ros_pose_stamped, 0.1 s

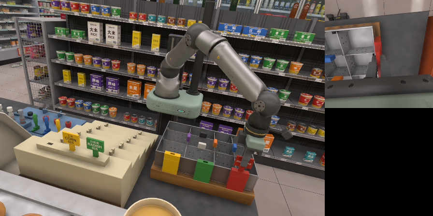R 540 397 117, 0 0 -100, 100 1 0, 6. Base. Camera 1139 206 548, -88 -18 -43, -25 96 11
pose: {position: {x: 0.5401, y: 0.3971, z: 0.1172}, orientation: {x: -0.705, y: -0.710, z: 0.000, w: 0.003}}
gripper: {position: 0.0060}
base: {forward: 0.0000, left: 0.0000, turn_left: 0.000}

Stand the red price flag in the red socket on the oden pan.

pose: {position: {x: 0.5401, y: 0.3973, z: 0.1167}, orientation: {x: -0.704, y: -0.710, z: 0.000, w: 0.003}}
gripper: {position: 0.0000}
base: {forward: 0.0000, left: -0.0001, turn_left: 0.000}
